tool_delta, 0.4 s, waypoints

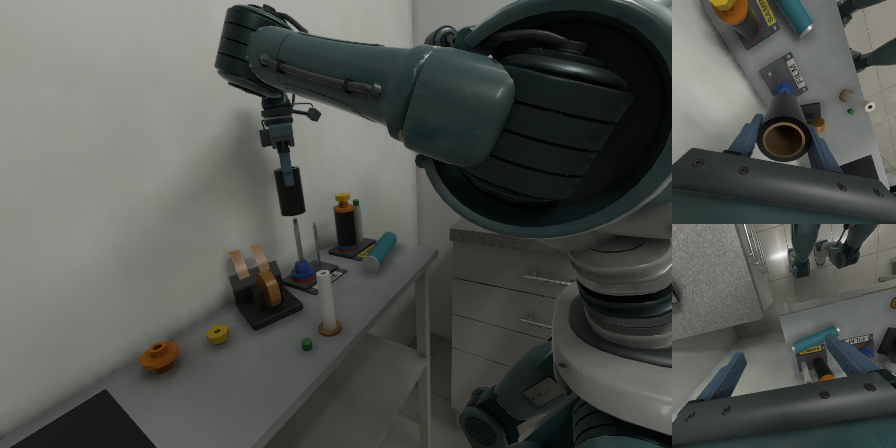R 257 68 815, 0 100 0, -61 0 -80, 110. L -124 115 726, 0 100 1, 20 1 -98, 57. Base. Camera 385, -3 31 95, 99 11 0

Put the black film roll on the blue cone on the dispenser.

R500500500 L501499596500499499497 B500500500
